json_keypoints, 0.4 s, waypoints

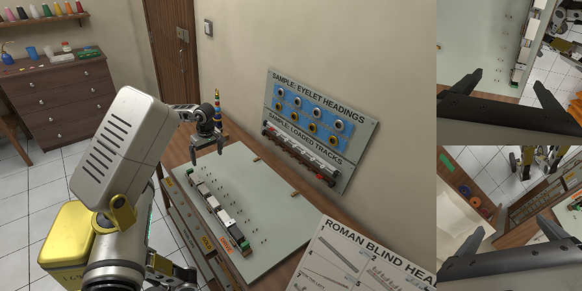R 270 -300 315, 0 0 -100, 0 100 0, 110. L 285 361 199, 0 -1 -100, -90 -43 0, 110. Base. Camera 259 -367 862, 8 77 -64, 99 -11 -1
{"right": {"points": [270.0, -299.7, 434.9, 270.0, -364.7, 314.9, 270.0, -234.7, 315.0]}, "left": {"points": [284.8, 362.2, 319.5, 226.6, 333.3, 199.6, 343.4, 389.2, 199.3]}, "base": [0.0, 0.0, 0.000]}

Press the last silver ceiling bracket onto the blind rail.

{"right": {"points": [270.0, -299.5, 434.9, 270.0, -364.5, 314.9, 270.0, -234.5, 314.9]}, "left": {"points": [285.9, 363.1, 321.7, 227.4, 334.5, 201.9, 344.3, 390.3, 201.6]}, "base": [-0.2, 0.1, 0.000]}
